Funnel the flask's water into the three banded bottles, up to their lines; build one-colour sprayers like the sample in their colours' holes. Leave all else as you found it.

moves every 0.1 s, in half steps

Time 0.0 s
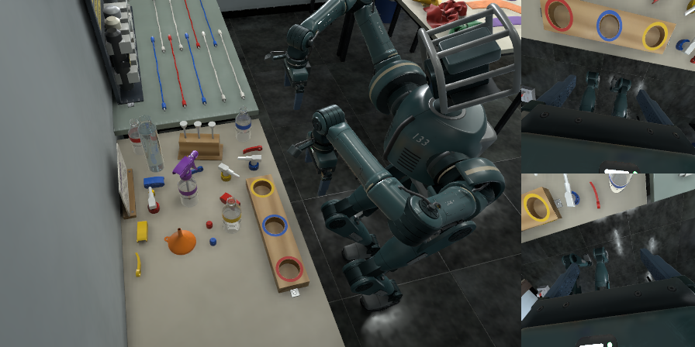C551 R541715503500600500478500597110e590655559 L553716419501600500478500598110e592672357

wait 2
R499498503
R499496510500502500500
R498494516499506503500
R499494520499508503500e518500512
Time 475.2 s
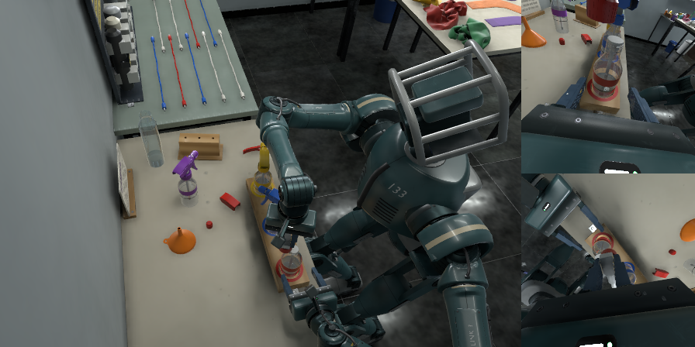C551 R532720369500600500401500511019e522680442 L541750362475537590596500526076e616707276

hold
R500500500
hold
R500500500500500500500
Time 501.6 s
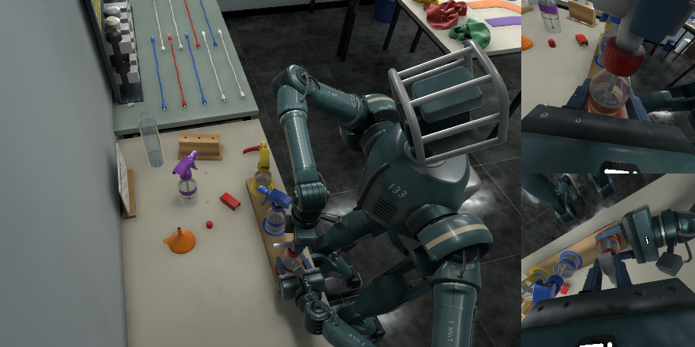C551 R540730373500600501493501400021e531658445 L536754376478538590597499524058e601709280

R494500492497616499500
R494500492497608499500
R492500496500604500500
R494500494500584500500
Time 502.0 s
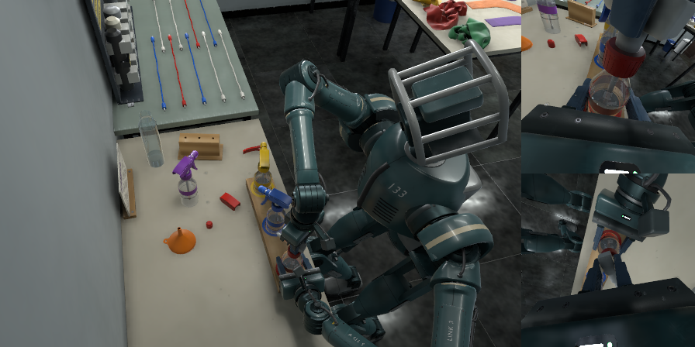C551 R540730371501600500429501430022e536652443 L537754377479538590597499523058e600709280

R492500496498562501500
R494500499498538501500e516484494
hold
R497500499
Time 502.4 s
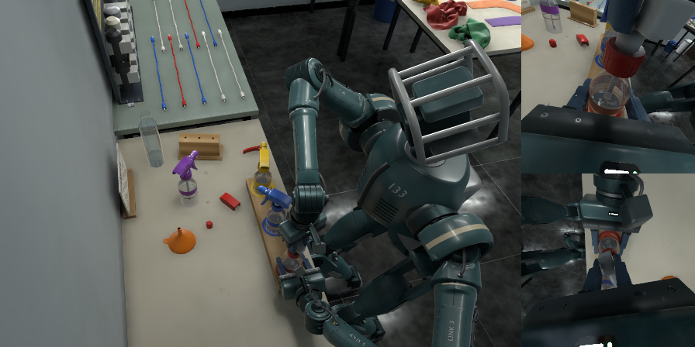C551 R540730371501600500416501446021e539650442 L537754376478538590597499525057e601709280

hold
hold
hold
hold
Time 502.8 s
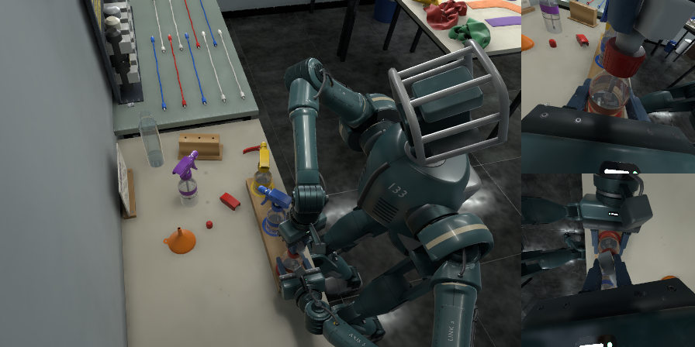C551 R540730371501600500416501446021e539650442 L537754376478538590597499525057e601709280

hold
hold
hold
R497500499501488502500
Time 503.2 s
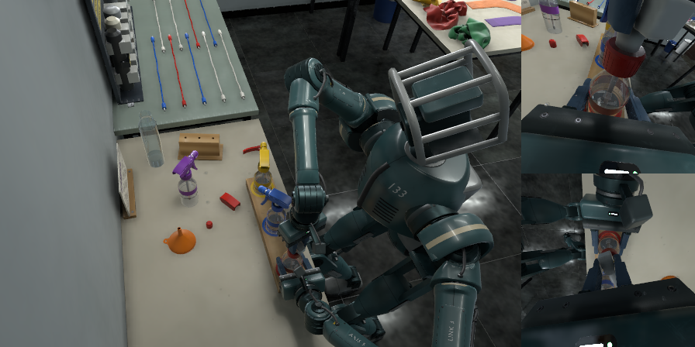C551 R540730371501600500416501446021e539650442 L537754376478538590597499525057e601709280

R497500499501472502500
R500500500498476501500
hold
hold
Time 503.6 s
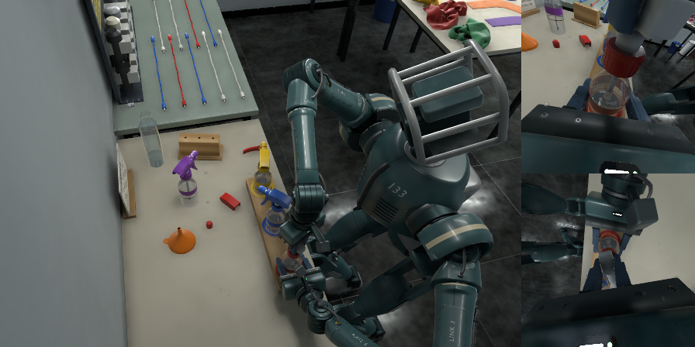C551 R540730371500600500424500435020e538651443 L536754376475538589596500528057e602709280

R499500498
R499500498500498500500
hold
hold
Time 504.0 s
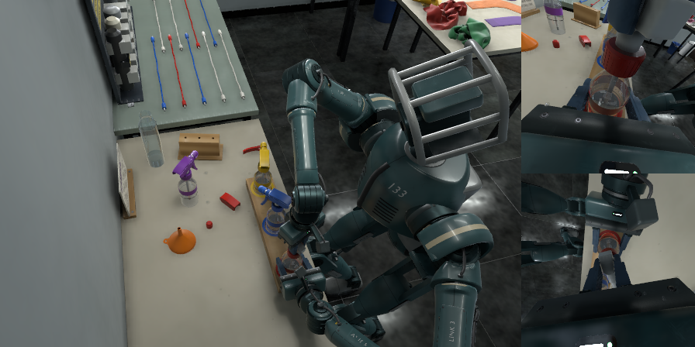C551 R540730371501600500424500435020e538651442 L536754376475537589596500527057e602709280

hold
hold
hold
hold
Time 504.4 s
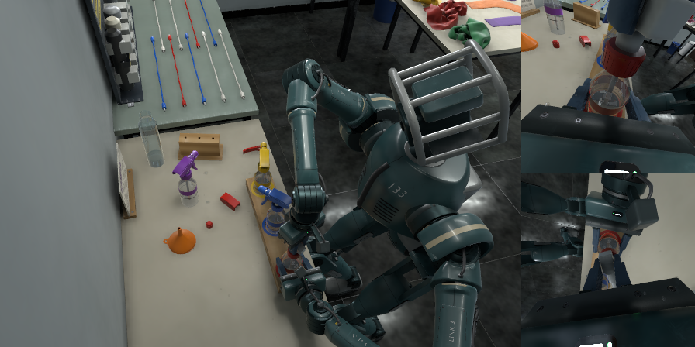C551 R540730371501600500424500435020e538651442 L536754376475537589596500527057e602709280

hold
hold
hold
hold
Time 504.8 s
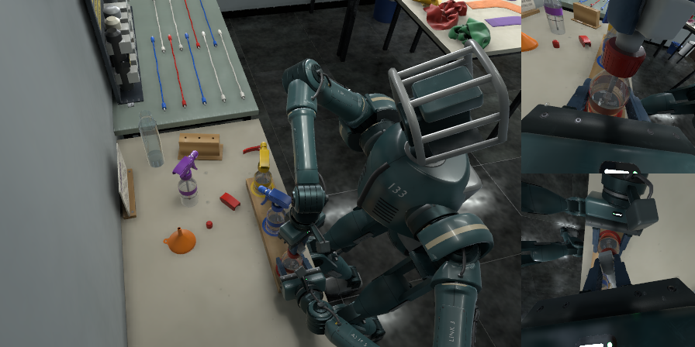C551 R540730371501600500424500435020e538651442 L536754376475537589596500527057e602709280

hold
hold
hold
hold
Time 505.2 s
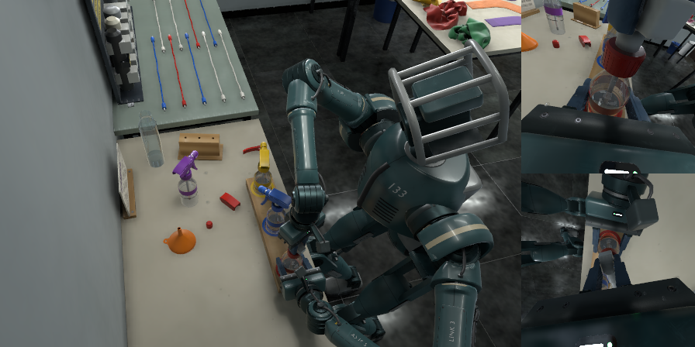C551 R540730371501600500424500435020e538651442 L536754376475537589596500527057e602709280

hold
hold
hold
R500500500501498502522 L503500501500502500516
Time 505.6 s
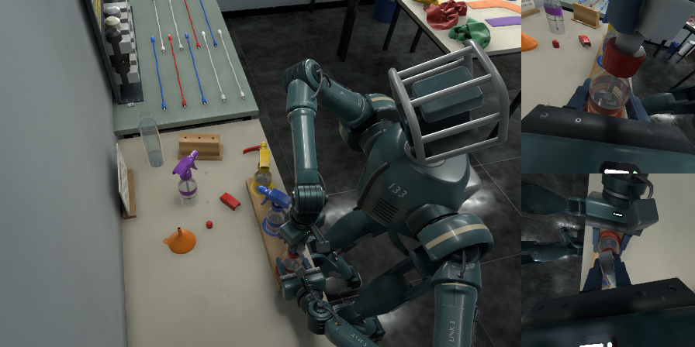C551 R540730371501600500424500435020e538651442 L536754376475537589596500527057e602709280

hold
hold
hold
L497500499
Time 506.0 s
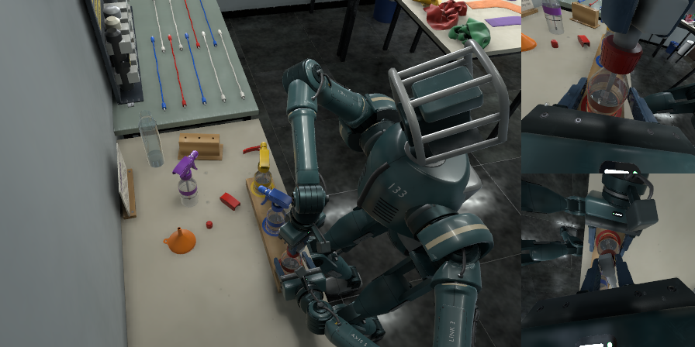C551 R540730371500600500425500434025e538651442 L537754376476537590596500526073e602709280

hold
hold
hold
R500496500 L502498496
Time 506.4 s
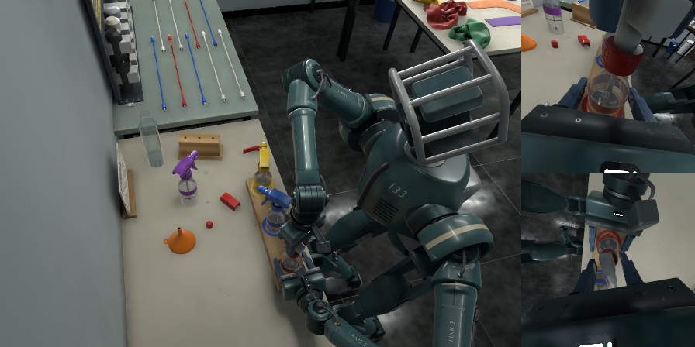C551 R540730371500600500425500434042e538651442 L536754376476537590596500526073e601709280

R500484500 L503494486
R498466501 L507488471500498500500
R497444507499494498500 L512478449
R494438523500478500500 L514464438
